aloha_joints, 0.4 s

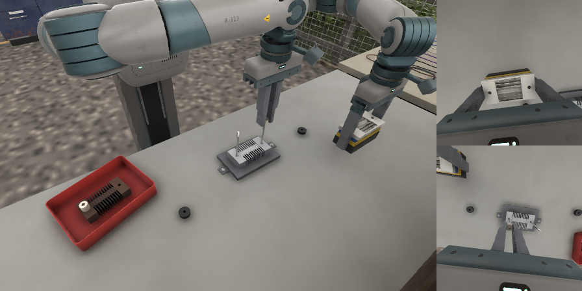R joints 105 3 -91 83 105 -92 81, 579 96 122, 0 0 -100, -1 -100 0, 16. L joints 104 36 -105 73 103 -88 34, 726 301 67, 0 0 -100, -2 -100 0, 110. Torso joints 596. Base. Camera 927 -278 512, -60 39 -70, 56 83 -1
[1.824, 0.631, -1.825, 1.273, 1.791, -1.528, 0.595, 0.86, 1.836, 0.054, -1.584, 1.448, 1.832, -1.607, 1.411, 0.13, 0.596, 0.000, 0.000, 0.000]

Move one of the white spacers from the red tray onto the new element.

[1.827, 0.631, -1.824, 1.272, 1.792, -1.531, 0.595, 0.78, 1.839, 0.054, -1.600, 1.452, 1.837, -1.591, 1.410, 0.07, 0.595, 0.000, 0.000, 0.000]
